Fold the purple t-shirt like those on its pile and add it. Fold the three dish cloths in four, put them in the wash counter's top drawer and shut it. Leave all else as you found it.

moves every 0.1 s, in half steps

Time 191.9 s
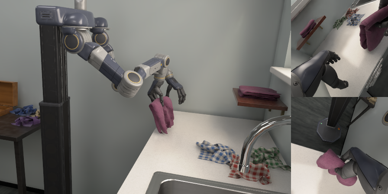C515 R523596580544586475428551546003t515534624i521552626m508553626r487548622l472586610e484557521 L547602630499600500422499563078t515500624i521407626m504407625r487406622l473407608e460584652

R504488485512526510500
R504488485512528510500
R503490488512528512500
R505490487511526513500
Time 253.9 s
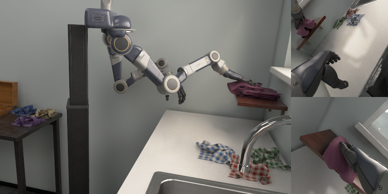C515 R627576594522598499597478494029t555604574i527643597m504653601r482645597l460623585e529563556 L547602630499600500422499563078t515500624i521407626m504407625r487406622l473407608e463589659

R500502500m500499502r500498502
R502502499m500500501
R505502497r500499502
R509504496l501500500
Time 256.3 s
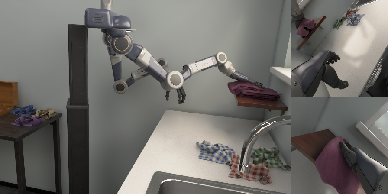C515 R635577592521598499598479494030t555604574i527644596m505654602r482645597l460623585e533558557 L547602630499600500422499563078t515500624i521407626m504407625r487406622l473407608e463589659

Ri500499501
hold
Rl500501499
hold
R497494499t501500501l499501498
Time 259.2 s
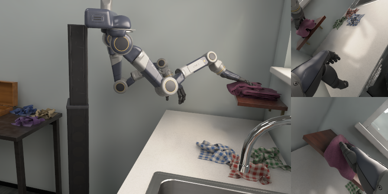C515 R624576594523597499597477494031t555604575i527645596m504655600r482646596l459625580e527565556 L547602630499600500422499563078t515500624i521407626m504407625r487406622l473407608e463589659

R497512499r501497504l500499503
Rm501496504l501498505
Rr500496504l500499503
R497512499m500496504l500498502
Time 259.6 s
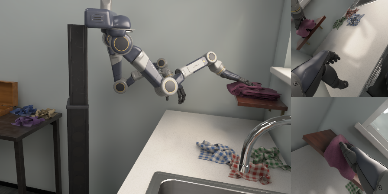C515 R624577594523597499597477494031t555604575i527645596m505654601r482645597l460624584e527566556 L547602630499600500422499563078t515500624i521407626m504407625r487406622l473407608e463589659

R497514499i500498501m500496505r500496504
Rm500495505
R496512500i500497502
Ri500497503l501500501
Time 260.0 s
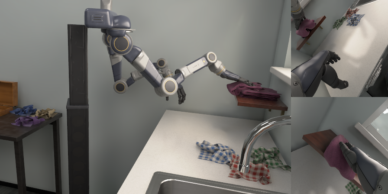C515 R624577594524597499597476494030t555604575i527644596m504654601r482645597l460623585e527566556 L547602630499600500422499563078t515500624i521407626m504407625r487406622l473407608e463589659

Rm500495505
Ri500497503m500495506r501496505l501499501
Rl500500499
Ri500497503l500500499
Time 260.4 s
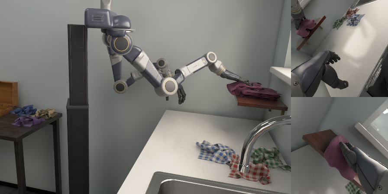C515 R624577594524597499597476494030t555604575i527643596m504654601r482645597l460623584e527566556 L547602630499600500422499563078t515500624i521407626m504407625r487406622l473407608e463589659

Ri500497504l500499500
hold
Ri500498504m501495506l500499501
Ri500498503l500499502
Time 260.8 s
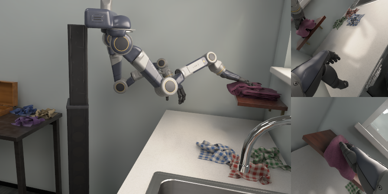C515 R624577594524597499597476494030t555604575i527643598m504654602r482645597l460622585e527566556 L547602630499600500422499563078t515500624i521407626m504407625r487406622l473407608e463589659

R497514499
R499516498i500499500r500496504l500500501
R501518497i500500499
R504518498
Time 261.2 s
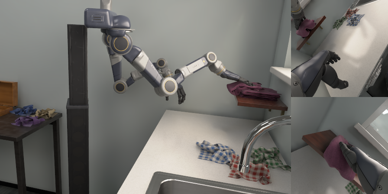C515 R625576594525597499597475494029t555604575i526642599m504653603r482644598l460623586e527566556 L547602630499600500422499563078t515500624i521407626m504407625r487406622l473407608e463589659

R507518496i500501498
R509518496i501501497
R511520495i501502497m500496503
R511520495i501502496r501498502
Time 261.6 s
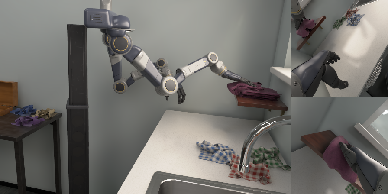C515 R627577594525597499597475494029t555604575i526643598m505652604r482644598l460623586e528565556 L547602630499600500422499563078t515500624i521407626m504407625r487406622l473407608e463589659

R510518493i501502496m499497502l500500499
R510518493i501502495m499498502
R510516493i501503494r500498502
R510516493i501503494
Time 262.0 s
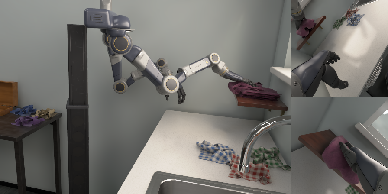C515 R629578594524597499597476494031t555604575i527646592m505652603r483645597l460623585e529564556 L547602630499600500422499563078t515500624i521407626m504407625r487406622l473407608e463589659

R506514495i501500497m499498502
R504514494t500501499i501498501m499498503r499498503
Rm499498503
Ri500499503
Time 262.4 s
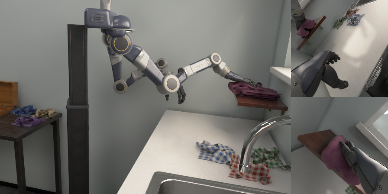C515 R630578594524597498597476495031t556604574i528646591m505654601r483645597l460623585e529563556 L547602630499600500422499563078t515500624i521407626m504407625r487406622l473407608e463589659

Ri500498504r498497503
Rt500500501i499498505l499500501
Ri499497505
Rt501499500m498497504
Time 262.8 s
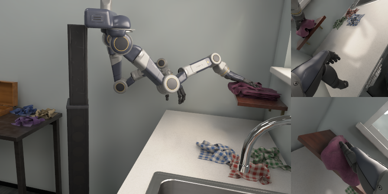C515 R630578594524597499597476495031t556604574i528645594m505653602r483645598l459623585e529563556 L547602630499600500422499563078t515500624i521407626m504407625r487406622l473407608e463589659

Ri499497504l500499501
Rt499500500i499497504
Ri499496505
hold
Ri499496505m498497503l501500500
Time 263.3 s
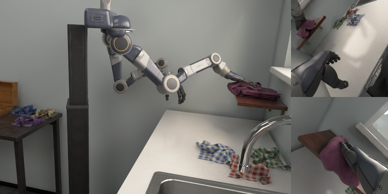C515 R630578594524597499597476495030t556604574i527644596m505653603r482644598l460622586e529563556 L547602630499600500422499563078t515500624i521407626m504407625r487406622l473407608e463589659

Rm498497502
Rr499499501
Ri498496504l500500499
Rm498498502
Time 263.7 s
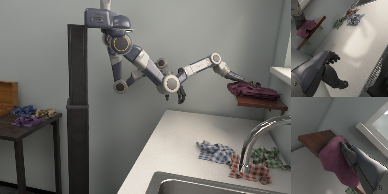C515 R630578594524597499597476495029t556604574i527644596m504652602r482644598l461622585e529563556 L547602630499600500422499563078t515500624i521407626m504407625r487406622l473407608e463589659

Rr499500501
Ri499496504
Rm499499502l500500501
Rr500501499
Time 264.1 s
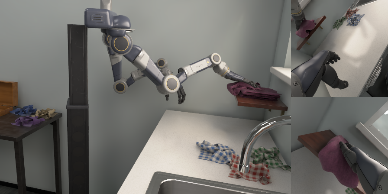C515 R630578594524597499597476495030t556604574i527643597m504653602r482645598l460623585e529563556 L547602630499600500422499563078t515500624i521407626m504407625r487406622l473407608e463589659

Rr500501498
R499512494r500501498
Rr500501498
Ri499497504r500501498
hold
Rr499501497
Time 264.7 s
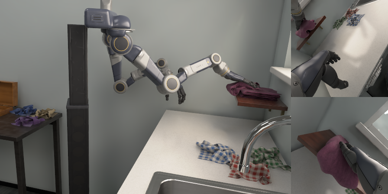C515 R630578594524597499597476495029t556604574i526643598m504654602r483645598l461623586e529563556 L547602630499600500422499563078t515500624i521407626m504407625r487406622l473407608e463589659

Ri500498503r499501497l500500499
Rr499501496
Rr498502495
Ri500499501m499497503r498502494
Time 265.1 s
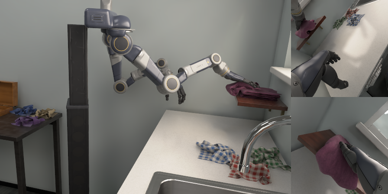C515 R630578594524597499597476495030t556604574i526643598m505654601r482646594l461623585e529563556 L547602630499600500422499563078t515500624i521407626m504407625r487406622l473407608e463589659

Ri501500500r500500499l500500501
Ri500499500r501500501
Ri500499501r501498505
Ri499498502m498496504r500500502
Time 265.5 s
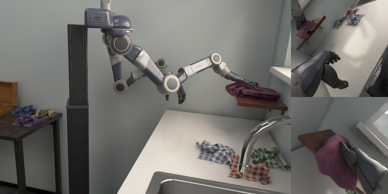C515 R630578594523597499597477495030t556604574i527644597m505654601r482646595l461623585e529563556 L547602630499600500422499563078t515500624i521407626m504407625r487406622l473407608e463589659

Rt498500501r500498503
Rm497496505
Rt497501500
Rt497501500m497496505r500499502
Rt497501500i499499501
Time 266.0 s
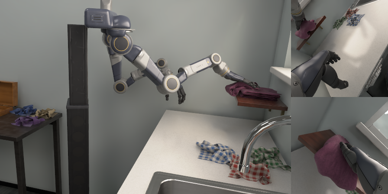C515 R630578594523597499597477495029t553604574i527643598m505654601r482646597l461623586e529563556 L547602630499600500422499563078t515500624i521407626m504407625r487406622l473407608e463589659

Rr500498502
Ri499499500r500499500
Rr500499500
Rm497495505r500499501
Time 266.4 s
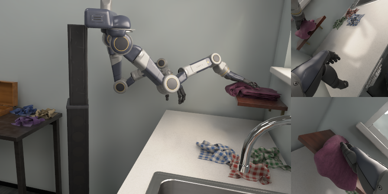C515 R630578594524597499597476495028t552605574i526642597m504654601r483645597l461623586e529563556 L547602630499600500422499563078t515500624i521407626m504407625r487406622l473407608e463589659

Ri500501500
Ri500500501
Ri500501500
hold
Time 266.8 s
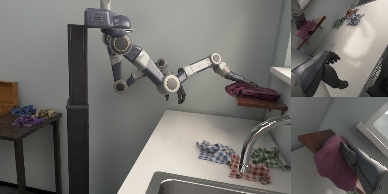C515 R630578594524597499597476495029t552605574i526644597m504654602r483645597l461623586e529563556 L547602630499600500422499563078t515500624i521407626m504407625r487406622l473407608e463589659

hold
Rt499500500
Rr499499501
hold
Rt499501500
Rm497495506
Rt500500499
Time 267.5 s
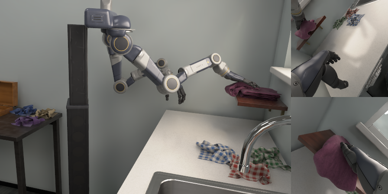C515 R630578594524597499597476495029t551605574i526644597m504654602r483645597l461623586e529563556 L547602630499600500422499563078t515500624i521407626m504407625r487406622l473407608e463589659

R499508494
R499500494
R501488493t500500501m498496505
R501468493t504499501m498496504
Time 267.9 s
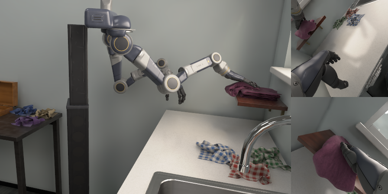C515 R630577593522597499597478495028t551605574i526644597m504652604r482644598l461623586e530562557 L547602630499600500422499563078t515500624i521407626m504407625r487406622l473407608e463589659

R500452496501500502500r500501500
R495446498500496496500t503499500m500501498
R485452496501492488500m502504496
R473462491502488481500m502504496r500501499
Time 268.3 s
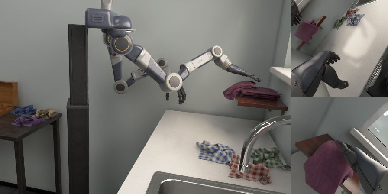C515 R629567592526597500597474497029t555604574i526644597m503651604r482645598l461623586e531561556 L547602630499600500422499563078t515500624i521407626m504407625r487406622l473407608e463589659

R462470485504484476500r500502498
R452476479503482474500
R446482475503482474500
R446486475503484474500
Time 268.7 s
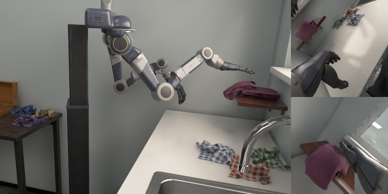C515 R620561589543590506589456509030t555604574i526644597m504653602r482646597l461623586e521572548 L547602630499600500422499563078t515500624i521407626m504407625r487406622l473407608e463589659

R449492474503484474500
R456498475504482476500
R464500473506480477500
R468502471509480478500
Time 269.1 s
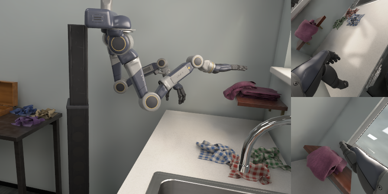C515 R612560583558580516577440518030t555604574i526644597m504653602r482646597l461623586e505582543 L547602630499600500422499563078t515500624i521407626m504407625r487406622l473407608e463589659

R468504471511480477500
R468506471511482477500
R469508468509482478500
R473510467509480478500
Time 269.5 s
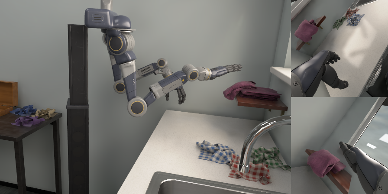C515 R606561577568567531563426523030t555604574i526644597m504653602r482646597l461623586e491587539 L547602630499600500422499563078t515500624i521407626m504407625r487406622l473407608e463589659

R475512468509482478500
R480512472508486480500
R486510480506488486500e480502492
R489506487505490491500
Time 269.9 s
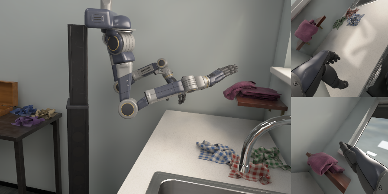C515 R602563571573554542549416524030t555604574i526644597m504653602r482646597l461623586e483589537 L547602630499600500422499563078t515500624i521407626m504407625r487406622l473407608e463589659

R492504493502494495500
hold
hold
hold
hold
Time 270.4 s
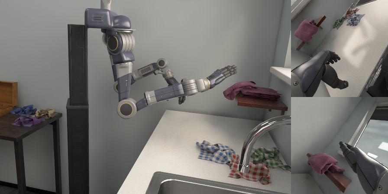C515 R601564570573552544546415525030t555604574i526644597m504653602r482646597l461623586e482589537 L547602630499600500422499563078t515500624i521407626m504407625r487406622l473407608e463589659

hold
hold
R496498502
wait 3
Rt506497502i500497503m500499501
Rt521476515i498488512m500491508r501499501
Rt519446533i496476520m500475517r502487512l502496504
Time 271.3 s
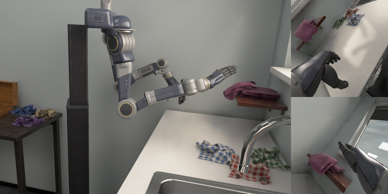C515 R601564570573552544546415525032t564598578i526639602m504650605r482645598l461623586e482589537 L547602630499600500422499563078t515500624i521407626m504407625r487406622l473407608e463589659

Rt492420545i495469521m500468518r504478518l506491510
Rt447411534i497477514m500470513r504469518l509485514
Rt443437517i499486507m500480507r503477510l508488511
Rt464465501m500487503l505494505
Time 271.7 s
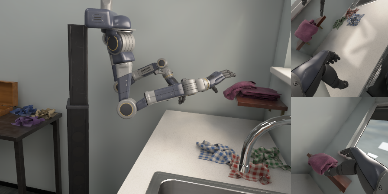C515 R601564570573552544546415525095t531501626i521609623m504613625r487611621l469609599e482589537 L547602630499600500422499563078t515500624i521407626m504407625r487406622l473407608e463589659

Rt489486497r500496500l502496503
Rt493500500i500497501m500495500r500497500l501496503
R501490493498498501500t494511500i500490501m500489499r500489500l502490505
R505478484494496505500i500489501m500488499r500488500l501491505
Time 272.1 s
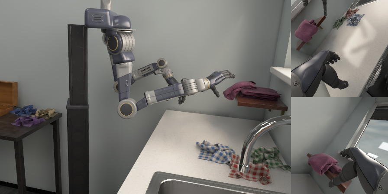C515 R601563570572553545546415526093t516494625i521602625m504603626r487603622l472602604e483589536 L547602630499600500422499563078t515500624i521407626m504407625r487406622l473407608e463589659

R515464471490492512500t499511500i500487500m500489500r500489500l501493503
R524450459486488516500t500511500i500488500m499487500r500489500l500495502
R536454460485484519500t500506500i500489500m499488500r500489500l500493503
R545466474485482519500t500505500i500495500m500495500r500496500l500491502
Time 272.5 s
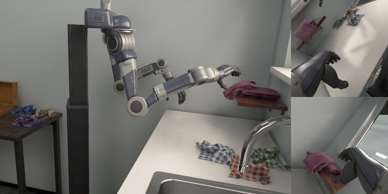C515 R607555562562565545552424538063t515508625i521585625m504586625r487587622l472593608e497581524 L547602630499600500422499563078t515500624i521407626m504407625r487406622l473407608e463589659

R550474484486480516500t500501500i500499500r500496500
R556478486485478514500t501510500i500496500m500499500
R560482486486478513500t500499500i500499500m500499500
R565484486486478513500t500507500i500495500m500496500
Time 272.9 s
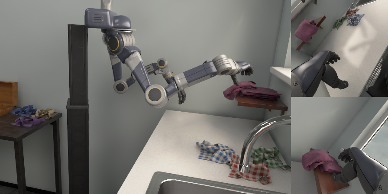C515 R619551558546576546553435555055t515513625i521582625m504584625r487584622l472585609e516565515 L547602630499600500422499563078t515500624i521407626m504407625r487406622l473407608e463589659

R555488489489482510500t500498500i500501500m500499500
R539492492492488506500
R520498495495494503500t500497500
R504496500
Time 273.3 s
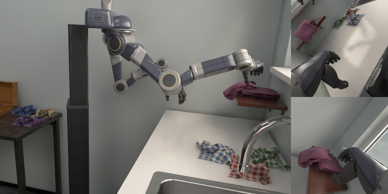C515 R628550556536582545550442564056t515512625i521582625m504583625r487584622l472585609e528552515 L547602630499600500422499563078t515500624i521407626m504407625r487406622l473407608e463589659

hold
hold
hold
hold
hold
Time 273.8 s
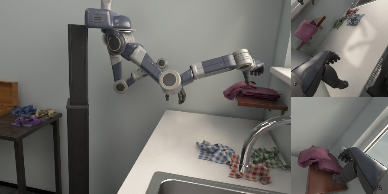C515 R628550556536582545551442564057t515511625i521582625m504583625r487584622l472585609e528552515 L547602630499600500422499563078t515500624i521407626m504407625r487406622l473407608e463589659

R496500502
R496500502
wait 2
R496498500
R496498495500502500500e500494491 L499498498 B500500502
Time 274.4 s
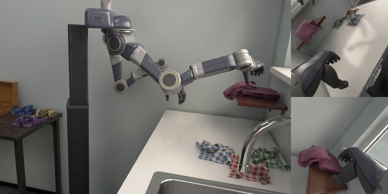C515 R628550556536582545551442564057t515511625i521582625m504583625r487584622l472585609e528552515 L547602630499600500422499563078t515500624i521407626m504407625r487406622l473407608e463589659

R494498487 L501498493500502500500 B500500505
R490496480500504500500 L501500488500504500500 B500500508
R490498476500504500500 L502500486500504500500 B500500511
R489498468500506500500 L502500481500506500500 B500500513
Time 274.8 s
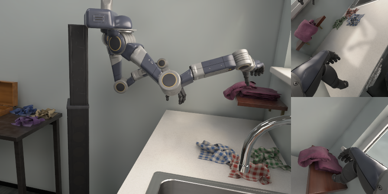C515 R628550556536582545551442564057t515511625i521582625m504583625r487584622l472585609e528552515 L547602630499600500422499563078t515500624i521407626m504407625r487406622l473407608e463588659

R488498461500506500500 L505498478500506500500 B500500515
R485498456500506500500 L506498475499506498500 B500500517
R483498451500508500500 L506498472499508498500 B500500519
R483498446500508500500 L506500471500510500500 B500500521
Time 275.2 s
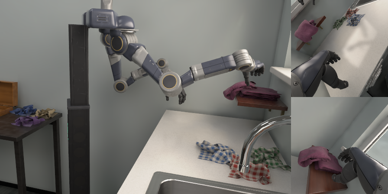C515 R628550556537582545551442563057t515511625i521582625m504583625r487584622l472585609e528554516 L548602629499600500422499563078t515500624i521407626m504407625r487406622l473407608e463587661

R483498446500508500500 L507500468500510500500 B500500522
R482498444498510501500 L507498468500508500500 B500500523
R483498442498510501500 L506498466500508500500 B500500523
R483496442500508500500 L507498468499508498500 B500500522
